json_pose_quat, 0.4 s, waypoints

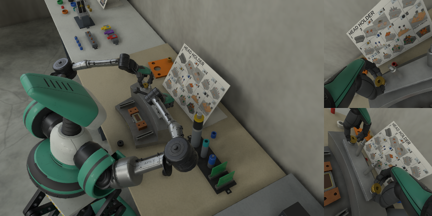R 527 -82 165, 0 0 -100, 97 25 0, 24, tips 14 29 124, 24 67 125, 6 68 125, -10 40 62, -21 40 55. L 602 113 166, 0 0 -100, -98 18 0, 24, tips 16 -27 124, 23 -64 125, 6 -66 124, -10 -40 61, -21 -40 55. Base. Camera -130 -701 1168, 49 46 -74, 68 -73 -1
{"right": {"position": [0.527, -0.082, 0.165], "rotation": [0.000, -0.611, -0.791, 0.002], "gripper": 0.024, "thumb": [0.014, 0.029, 0.124], "index": [0.024, 0.067, 0.125], "middle": [0.006, 0.068, 0.125], "ring": [-0.010, 0.040, 0.062], "little": [-0.021, 0.040, 0.055]}, "left": {"position": [0.602, 0.113, 0.166], "rotation": [0.000, -0.640, 0.768, 0.000], "gripper": 0.024, "thumb": [0.016, -0.027, 0.124], "index": [0.023, -0.064, 0.125], "middle": [0.006, -0.066, 0.124], "ring": [-0.010, -0.040, 0.061], "little": [-0.021, -0.040, 0.055]}, "base": [0.000, 0.000, 0.000]}

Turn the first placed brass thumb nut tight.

{"right": {"position": [0.527, -0.080, 0.165], "rotation": [-0.004, -0.903, -0.430, -0.001], "gripper": 0.009, "thumb": [0.017, 0.046, 0.119], "index": [0.023, 0.057, 0.122], "middle": [0.006, 0.058, 0.122], "ring": [-0.010, 0.041, 0.057], "little": [-0.021, 0.041, 0.052]}, "left": {"position": [0.603, 0.115, 0.166], "rotation": [0.001, -0.222, 0.975, 0.000], "gripper": 0.009, "thumb": [0.016, -0.044, 0.119], "index": [0.022, -0.057, 0.122], "middle": [0.006, -0.059, 0.121], "ring": [-0.010, -0.041, 0.057], "little": [-0.021, -0.041, 0.052]}}
